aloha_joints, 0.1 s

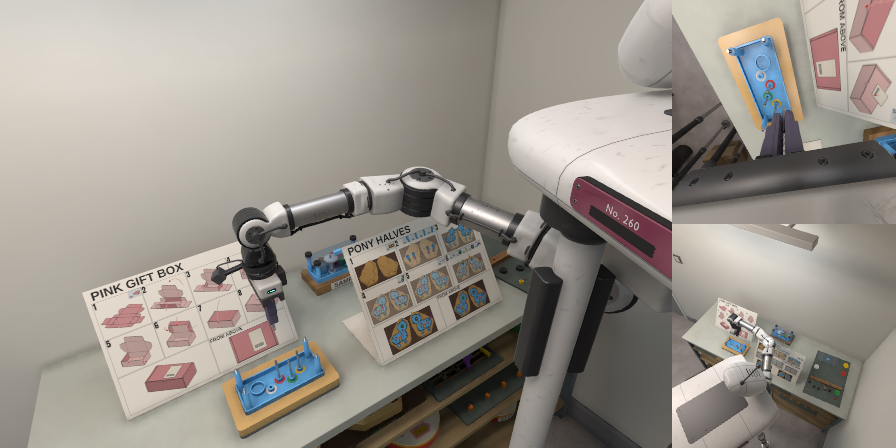R joints -43 103 -96 70 -76 90 -4, 369 611 181, 0 0 -100, 90 44 0, 5. Torso joints 661. Base. Camera -270 436 730, 89 2 -46, -3 -100 -9
[-0.749, 1.802, -1.670, 1.220, -1.318, 1.562, -0.069, 0.04, 0.661, 0.000, 0.000, 0.000]

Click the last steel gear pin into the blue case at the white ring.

[-0.846, 1.753, -1.705, 1.195, -1.350, 1.519, -0.029, 0.00, 0.661, 0.000, 0.000, 0.000]
